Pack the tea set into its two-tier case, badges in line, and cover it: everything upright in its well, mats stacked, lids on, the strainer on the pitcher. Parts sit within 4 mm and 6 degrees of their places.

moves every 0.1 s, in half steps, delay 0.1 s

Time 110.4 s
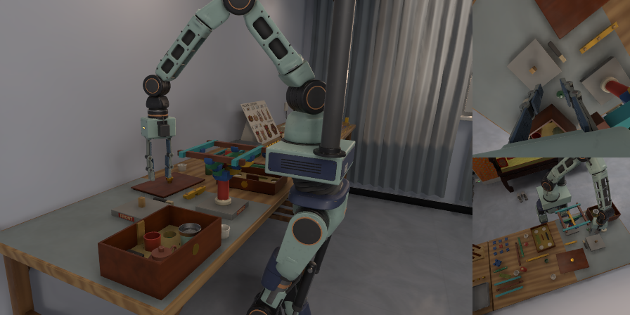C514 R442580515500600500580500560045e502448504

R511506610501508498496
R516506608501508498500
R521506606502508501500
R530508606502510501500
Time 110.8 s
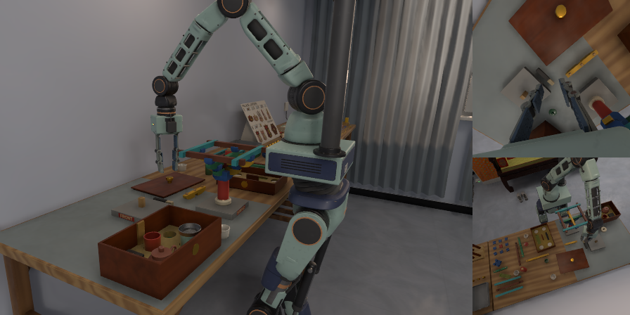C514 R444581539500600500584500555041e500448516

R537510603500510500496
R543510599500508500500
R550510598502508501500
R555510592502510501500
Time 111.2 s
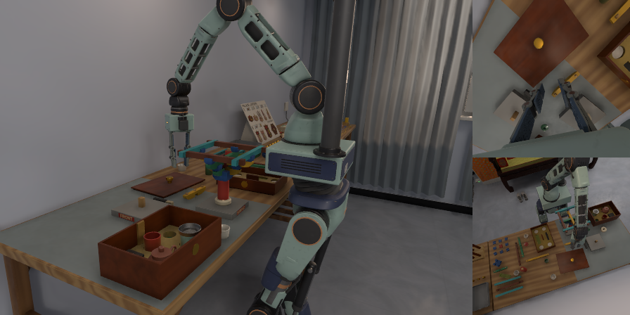C514 R453584561500600500587500549037e501448528

R559510589500510500496
R567512586501508498500
R573512583501508498500
R578512576502508501500
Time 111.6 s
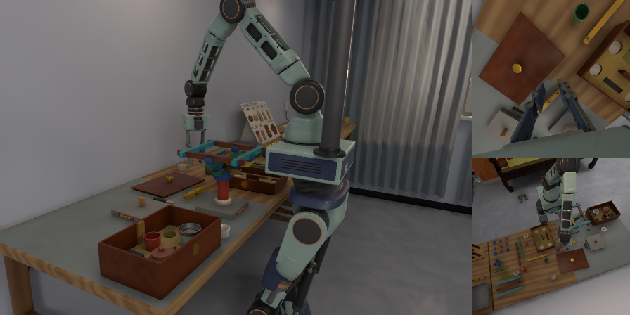C514 R467586580500600500590500543033e504449540

R579512574502508501500
R582512569501508498500
R586512566501508498497e520504545
R589514564500510500497e524504547
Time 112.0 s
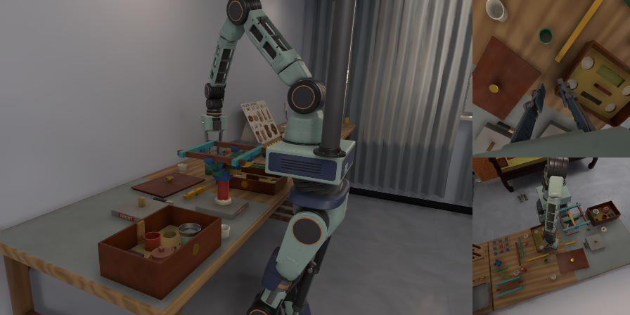C514 R484589596500600500593500537033e510449551

R592514563500508500500
R591514560500508500500
R594514557501508498500
R592514554501508498500
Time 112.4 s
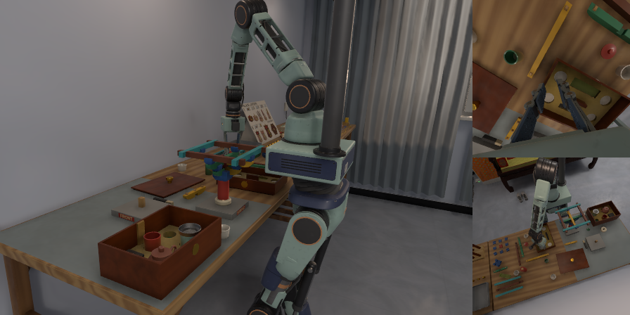C514 R506592611500600500595501531030e517450562

R594514553501508498500
R596516554500506500500
R595518551502506501500
R587518545502506501500
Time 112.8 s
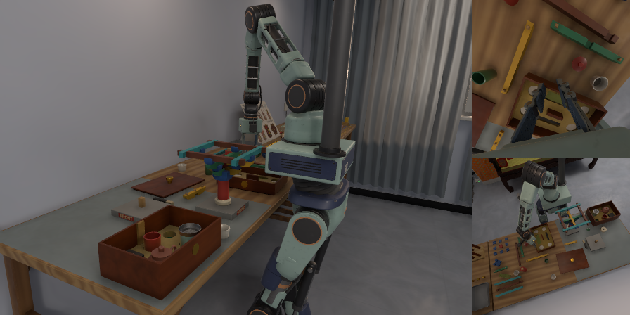C514 R524595622499600500596501526030e527453574

R571516537501506498500
R551514527501504498500
R533514519
R518508509500502500500
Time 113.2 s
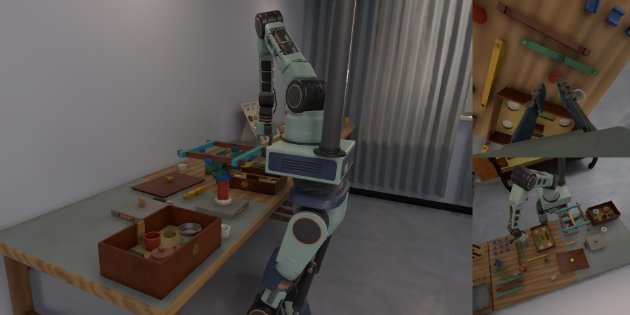C514 R539599629499600500597500523030e534456580

hold
R500500500
hold
R500504500
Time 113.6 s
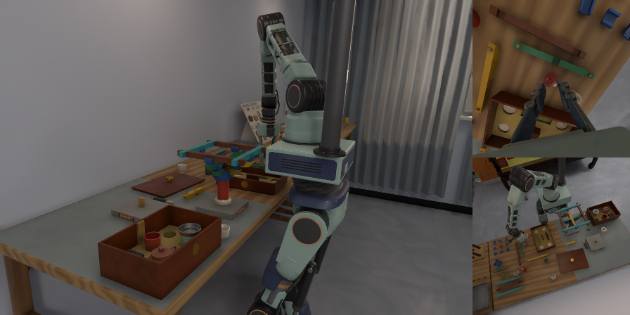C514 R540599630499600500598501522030e534457581

R500520500501500498500
R500538500
R498542499
R500534500
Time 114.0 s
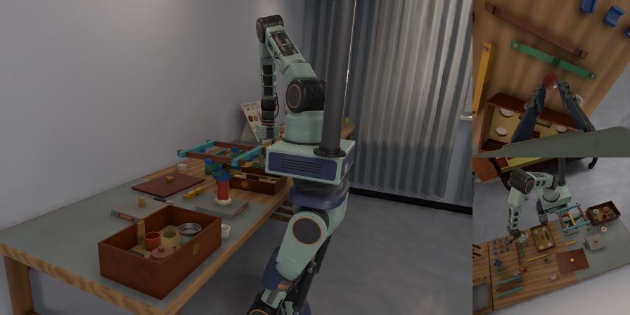C514 R540605629500600500598500522030e533461584

R500518500
R500506500
hold
R500500500500500500470
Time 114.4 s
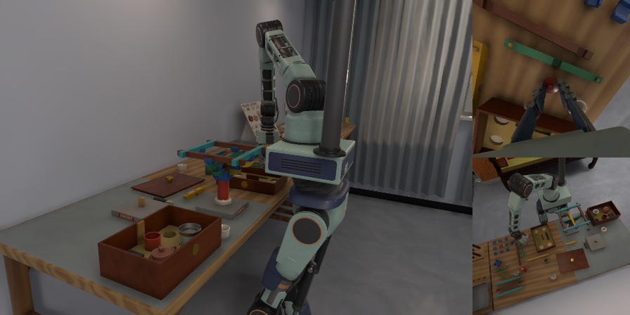C514 R540608630500600500598500522030e533463585

hold
hold
hold
hold
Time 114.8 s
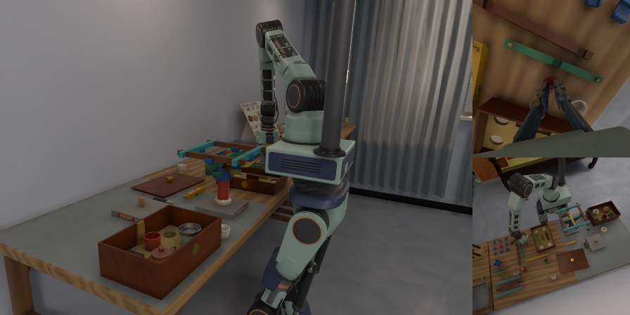C514 R540608630500600500598500522013e533463585

hold
hold
hold
R498478499
R493454496
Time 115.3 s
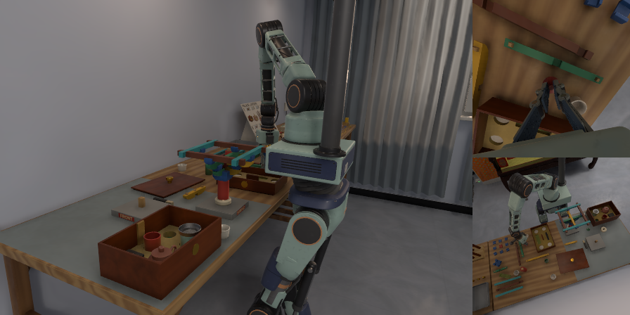C514 R540607630500600500598500522012e533461585

R476440486501498498500
R452438474500496500500
R431446464500494500500
R416456457498494499500
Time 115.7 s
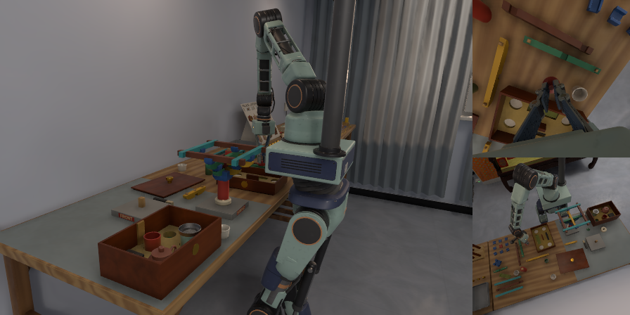C514 R530594624500600501597500525012e529452573

R409464453498494499500
R408470451500494500500
R409476449500492500500
R406478447500492500500
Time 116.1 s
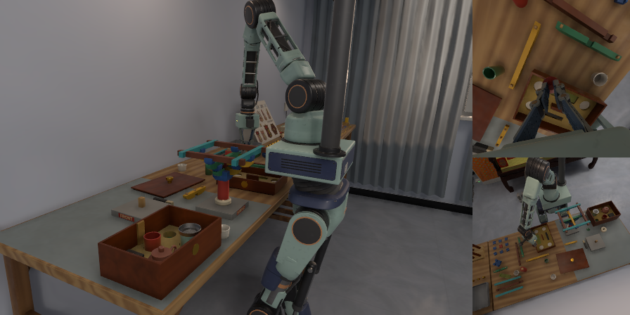C514 R511587614501600501596499530012e520447561

R405482444499492502500
R410484443499492502500
R413486442499492502500
R410486438500492500500e467500448
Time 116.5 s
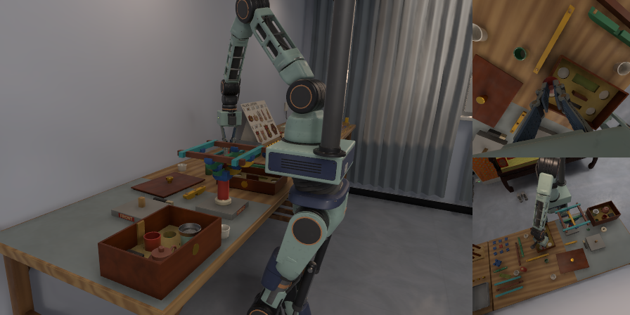C514 R491583601500600501594499535012e514445550

R412488435500492500500e468502447
R415488432500492500500
R421490430499492502500
R421490426497492501500
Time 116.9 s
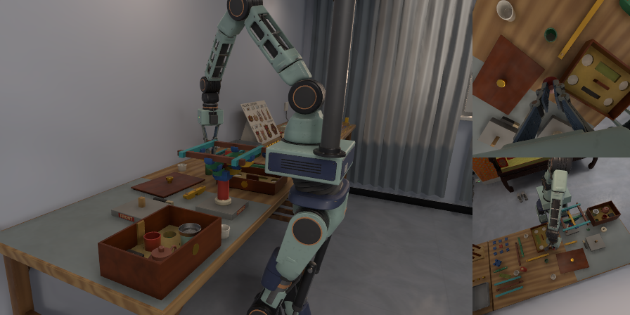C514 R472581586501600501591499541012e508446539

R425492421500492500500
R430494416500490500500
R435494410499490502500
R440496408499492502500
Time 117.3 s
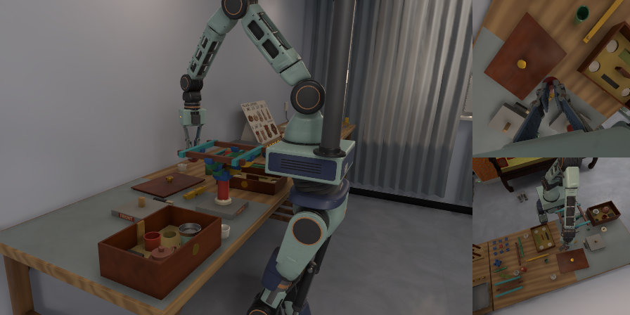C514 R455579566500600501588499547012e504446528

R448496406499492502500
R456496403500490500500
R461496398500490500500
R466498397498492499500
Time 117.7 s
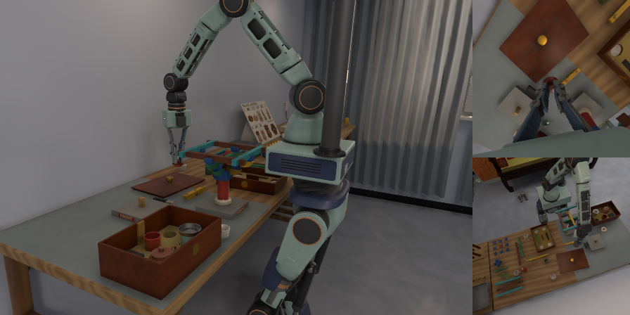C514 R447578547500600502585499553012e502447518

R474500394497492501500
R481500393499490502500
R487500394500490500500
R490502393498492499500
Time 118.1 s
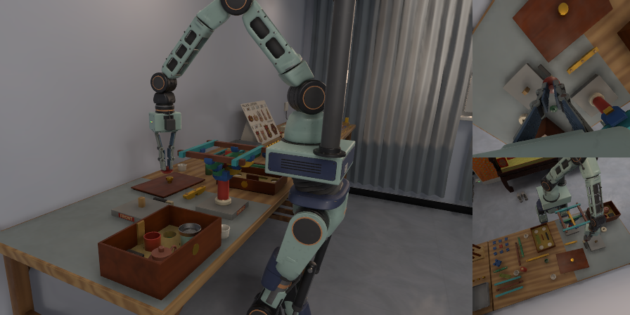C514 R442578520501600501581499559012e503447507

R496502394498492499500e509504446
R502502392499492502500e511502445
R505502389499492502500
R508502393500492500500
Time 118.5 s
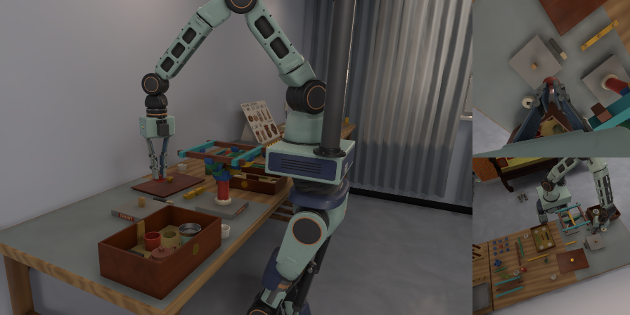C514 R443579497500600501577499564012e505447496

R510504393498492499500
R514504393498492499500
R516506390500492500500
R517506393500492500500
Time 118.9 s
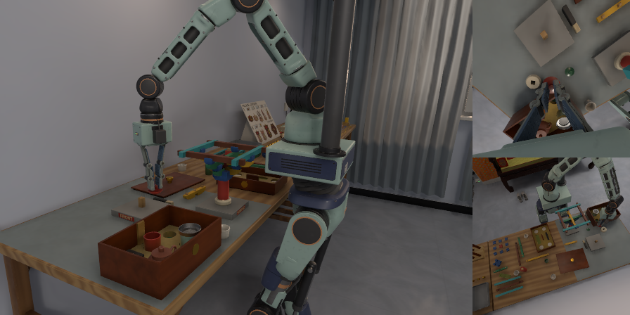C514 R445580476500600501574499568012e508449486

R519508393497492501500
R521508394497492501500
R521508403500494500500
R518510413500494500500
